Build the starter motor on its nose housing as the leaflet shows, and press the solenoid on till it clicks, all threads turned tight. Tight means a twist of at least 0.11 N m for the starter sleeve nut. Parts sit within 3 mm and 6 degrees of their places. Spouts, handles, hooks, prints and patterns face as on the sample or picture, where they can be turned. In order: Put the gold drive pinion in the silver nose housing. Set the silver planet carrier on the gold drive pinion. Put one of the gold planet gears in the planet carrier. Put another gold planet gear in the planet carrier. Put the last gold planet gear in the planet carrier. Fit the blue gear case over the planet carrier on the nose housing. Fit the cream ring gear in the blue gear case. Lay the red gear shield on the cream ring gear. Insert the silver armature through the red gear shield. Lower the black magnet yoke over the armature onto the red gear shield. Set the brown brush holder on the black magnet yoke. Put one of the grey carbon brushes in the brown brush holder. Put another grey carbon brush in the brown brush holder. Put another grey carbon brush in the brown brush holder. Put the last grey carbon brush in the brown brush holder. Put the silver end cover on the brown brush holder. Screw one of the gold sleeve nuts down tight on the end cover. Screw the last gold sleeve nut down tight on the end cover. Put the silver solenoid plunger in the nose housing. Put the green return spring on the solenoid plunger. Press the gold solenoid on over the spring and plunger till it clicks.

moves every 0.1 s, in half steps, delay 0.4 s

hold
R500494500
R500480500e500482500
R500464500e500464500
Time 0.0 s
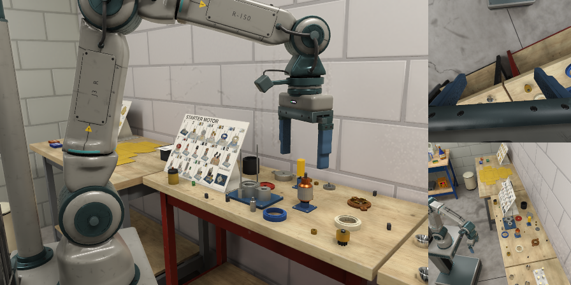C512 R540543416500600500464500593110e454468413

R500456500e500454500
R498458499e500456500
R500466500e502460501
R500482500e502476501
hold
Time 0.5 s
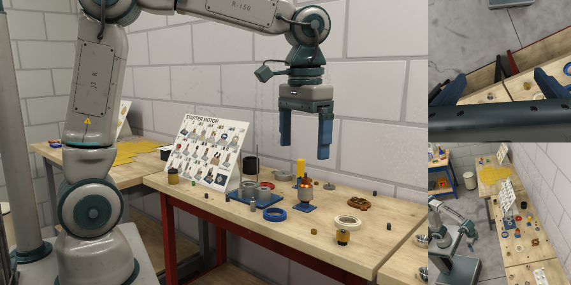C512 R540536416500600500464500593110e454462413

hold
hold
hold
hold
B500500506
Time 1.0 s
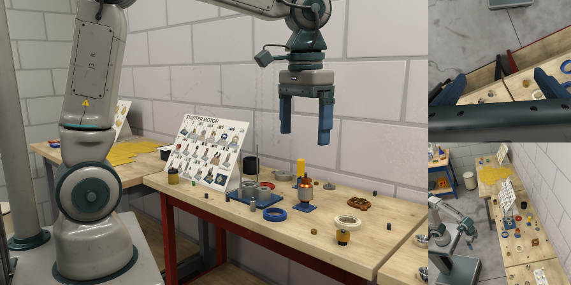C512 R540532416500600500464500593110e454457413

B500500518
B500500534
B500500549
R500500503 B500500560
B500500569
R499500501 B500500574
B500500576
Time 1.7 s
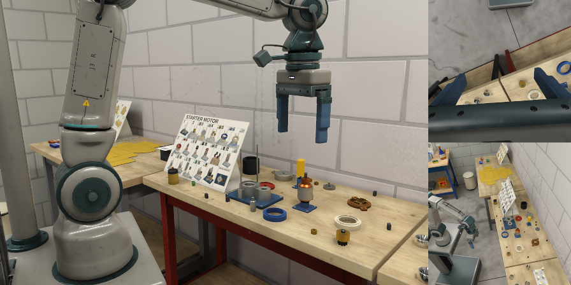C512 R539532426500600500456500590110e453457416

B500500574
B500500570
B500500563
B500500552
B500500538
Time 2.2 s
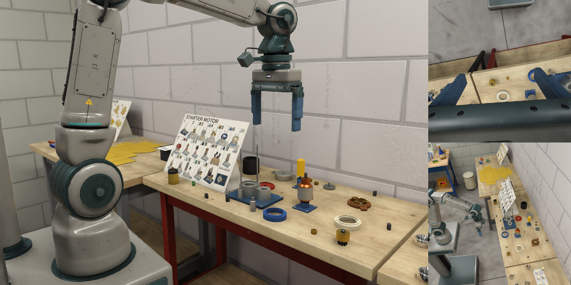C512 R529532456500600500434500575110e449457424

B500500523
R502500499 B501500509
R503500497 B507500504
B518500507
B530500514
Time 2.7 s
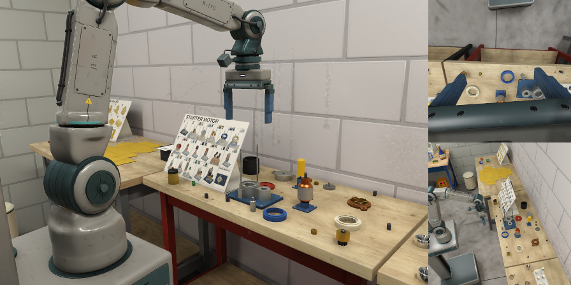C512 R518532473500600500423500563110e445457428

R502502506 B541501521
R500500504 B551501527
B558502530
B563502531
B566502532
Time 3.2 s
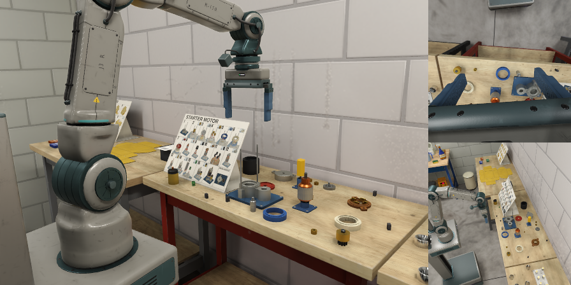C512 R523532486500600500420500560110e451457438

B567502531
B565502532
B560502530
B554502526
B546501521
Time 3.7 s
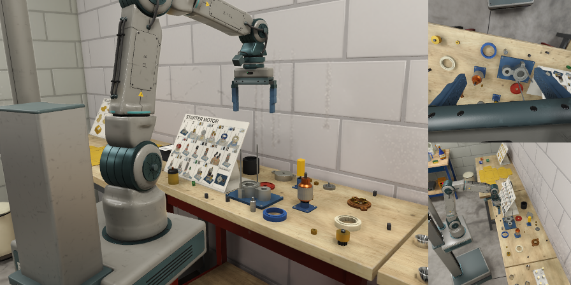C512 R532532524500600500413500550110e466457468

B536501516
B525501512
R499498496 B513500507
hold
hold
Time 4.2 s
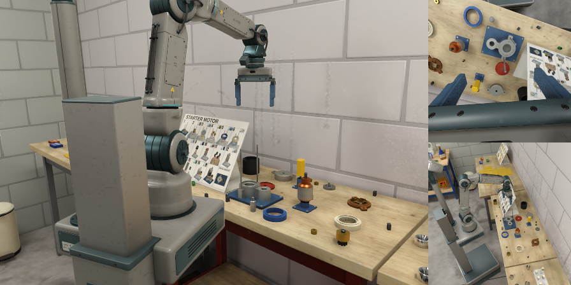C512 R536532554500600500409500542110e476457494

hold
hold
hold
E490502
E466507
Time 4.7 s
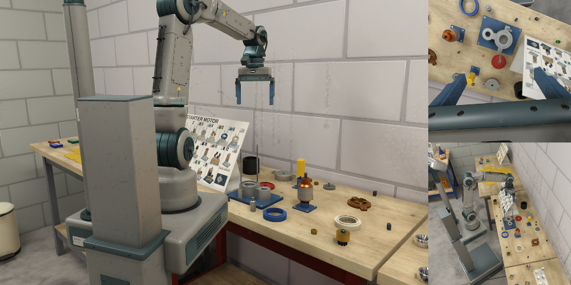C512 R536532559500600500409500541110e477457497

E433514
E400520
E377525
E369526
E377525
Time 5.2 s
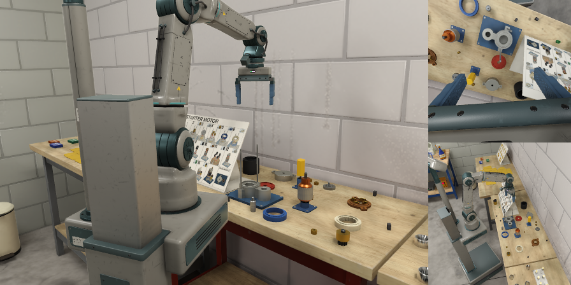C512 R536532560500600500409500541110e477457497

R502500499 E402520
E438513
hold
hold
hold
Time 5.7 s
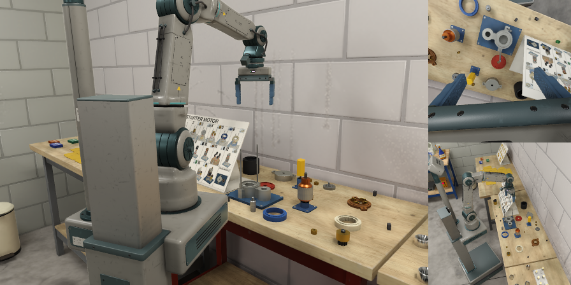C512 R536532560500600500409500541110e477457497

hold
hold
hold
R504506491500500500460
R512516479500500500460
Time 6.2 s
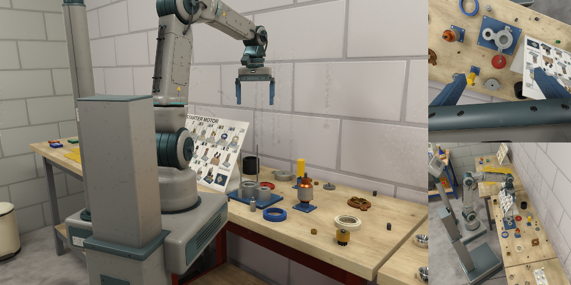C512 R536532560500600500409500541110e477457497

R522530460500500500460
R532542442500498500479
R538552429
R541558421
R542562420500498500500
R543562418
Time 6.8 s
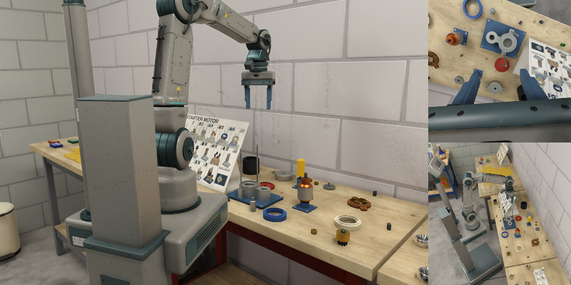C512 R540538552500600500408500540053e477457495

R545560419
R542560420498498499500
R542562420
R542562420500498500500
R545560419500498500500
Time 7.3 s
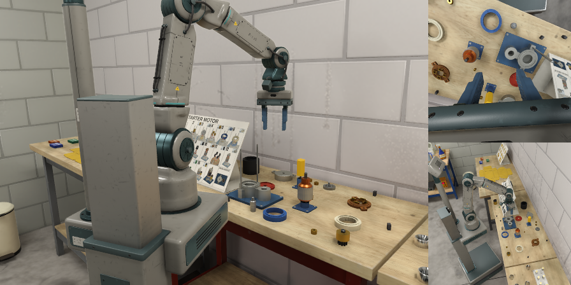C512 R552554531500600501408499539053e481457495

R545560419
R542560420
R542560420500498500500
R543562418
R545562419498498499500
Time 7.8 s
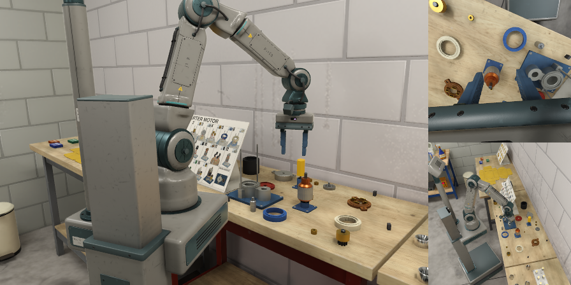C512 R564572507499600500407499537053e493461500

R542562420498498499500
R541560421
R541558421501498498500
R540556426
R534548436500498500500
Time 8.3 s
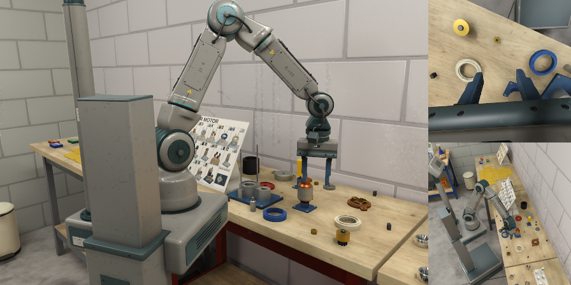C512 R575588486499600500407500536053e512469500

R526538450
R517526468e528522490
R511516481
R507506490
hold
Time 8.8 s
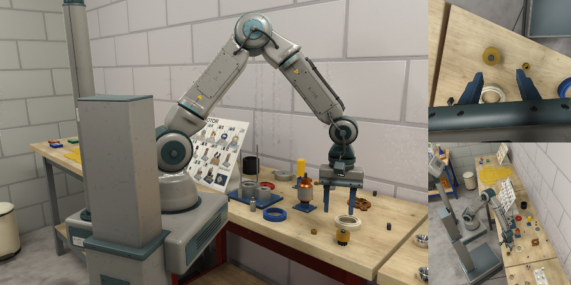C512 R584600470499600500406499534053e528478493

hold
hold
hold
R497506501
R496514499
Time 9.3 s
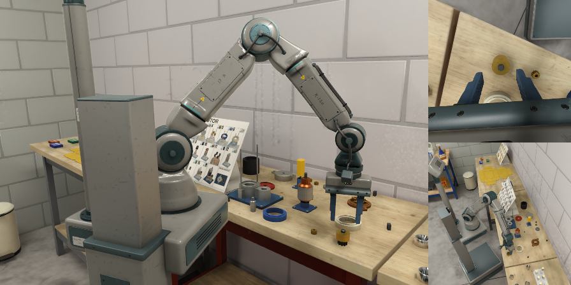C512 R585603467499600500406500534053e531481492

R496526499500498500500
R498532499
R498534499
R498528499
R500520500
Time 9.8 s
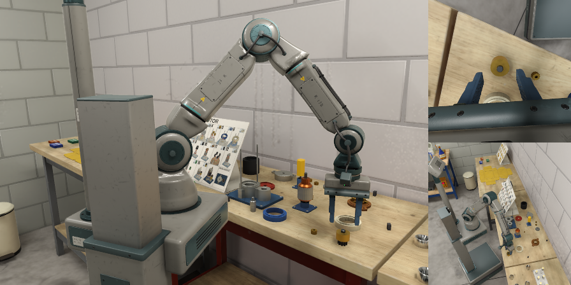C512 R585606467500600500406500533053e532482492

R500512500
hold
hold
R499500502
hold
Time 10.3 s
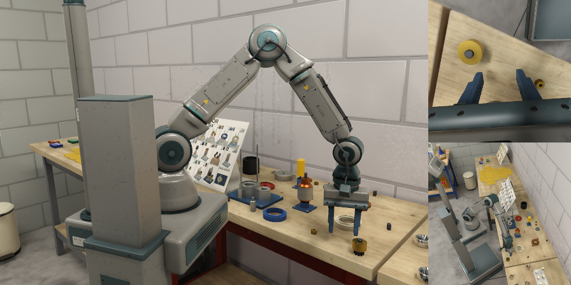C512 R585612467499600500406500533053e535485491

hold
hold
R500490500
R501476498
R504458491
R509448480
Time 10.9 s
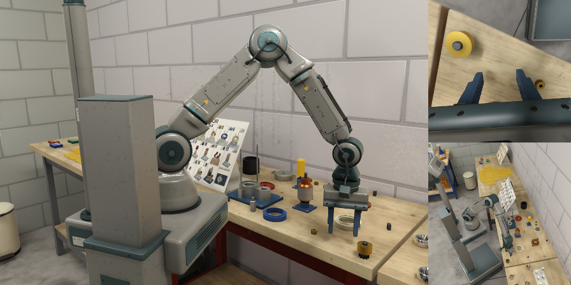C512 R585612467500600500406500533053e535485491

R519458457
R526476440
R528494437
R524502446
R516504465
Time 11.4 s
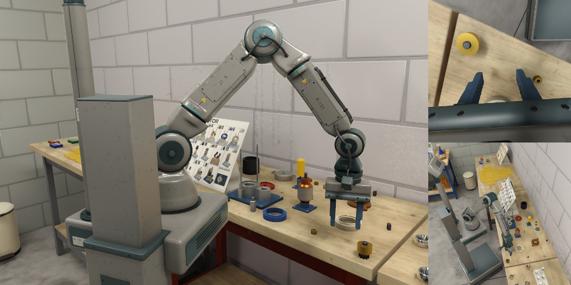C512 R587602463500600500406500533053e532481489

R510504478
hold
R502500497
hold
hold
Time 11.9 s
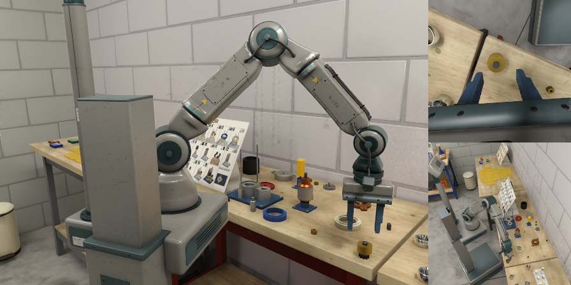C512 R592602450499600500406499533053e536485483

R499506502
R499514502e507508504
R500526500e513514502
R501536498e517518500
R500536500
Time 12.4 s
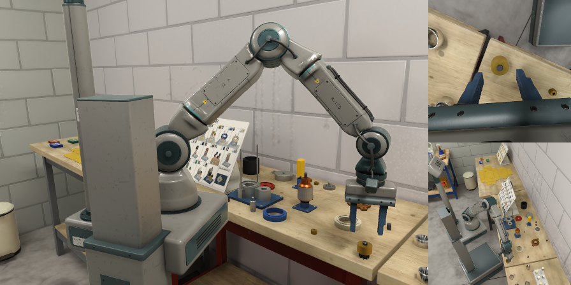C512 R592603450500600500406500533053e536485482

R500530500
R498520499
R498512499
R500506500
hold
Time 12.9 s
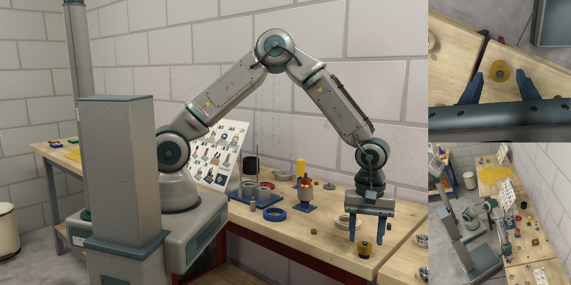C512 R592611450499600500406499533053e540489482

hold
hold
R500500500501500498460
R500500500501500498460
R498498499500500500460
hold
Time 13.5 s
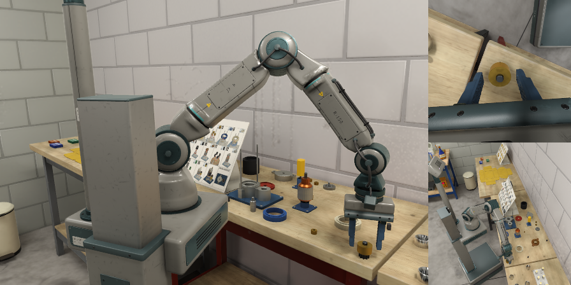C512 R592612450500600500406500533053e541490482

R499492502
R500480500
R494460513
R482442534500498500500
R467434557
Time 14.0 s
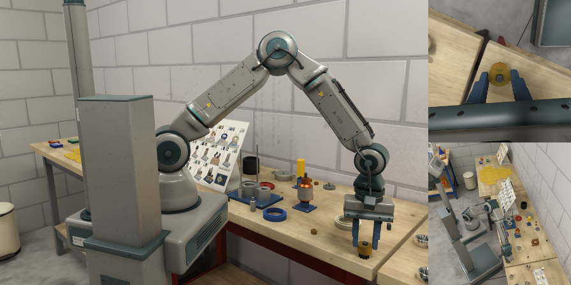C512 R592611450500600500406500533035e541490482

R456438576500496500500
R451446587500494500500
R449454591
R448458592499496502500
R446462594499494502500
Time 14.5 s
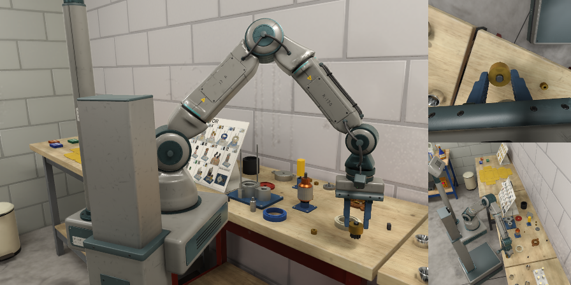C512 R585597463500600500405500531035e529479488

R446464594500494500500
R447466597500494500500
R447468597502494501500
R447470597502494501500
R445470596
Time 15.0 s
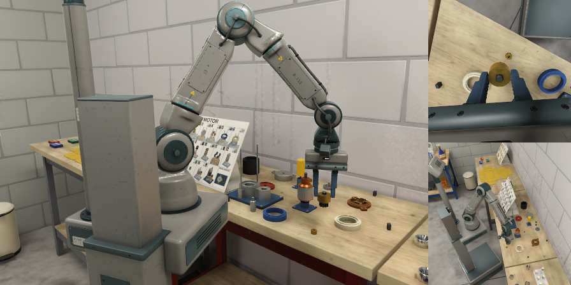C512 R572588485500600499404501527035e511467498

R445470596500496500500
R444474597500494500500
R446476599500494500500
R446478599499494502500
R446480599502494501500
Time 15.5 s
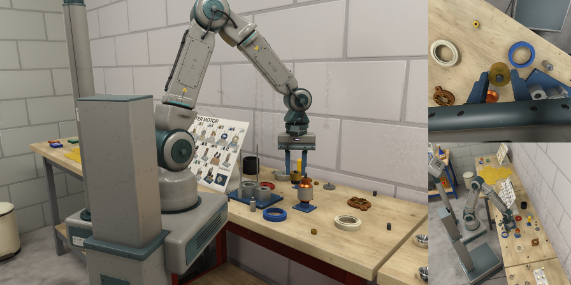C512 R558580511500600500403500523035e494461501

R444482597502494501500
R443486599500494500500e474502524
R445494596500494500500
R448504592
R461518573502496501500
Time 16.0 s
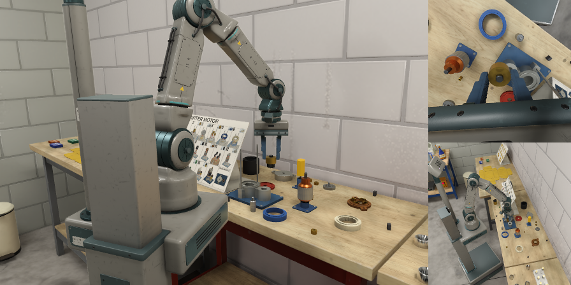C512 R543574537500600500402500517035e485459503

R473538547
R486560524
R494582508
R500590500
R501582498
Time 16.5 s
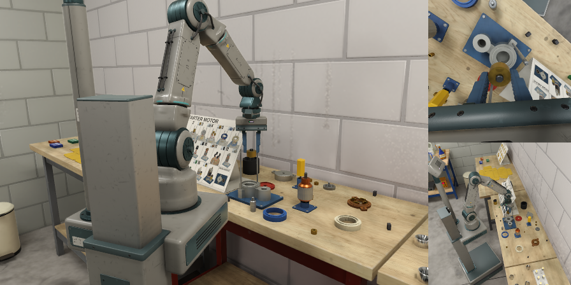C512 R531578558500600499401500513035e483462513

R501560498
R499538497
R499520497
hold
hold
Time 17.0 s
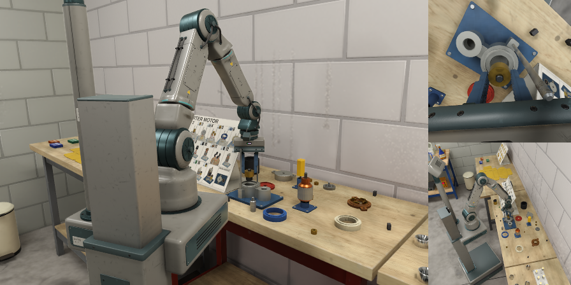C512 R531600559500600500401500513035e491470526

hold
R502500501
R501506503
R501508503501500498500
R500508500
R498508499
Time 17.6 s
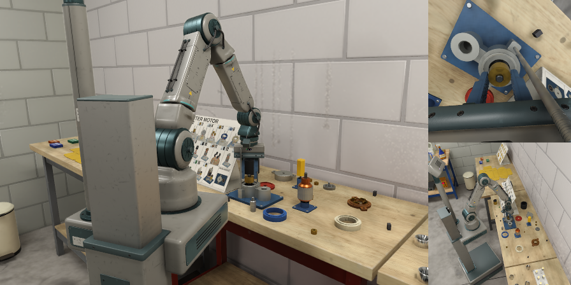C512 R531602559500600500401500513035e492471527

R500510500
R502510501
R501510498
R500512500
R500510500
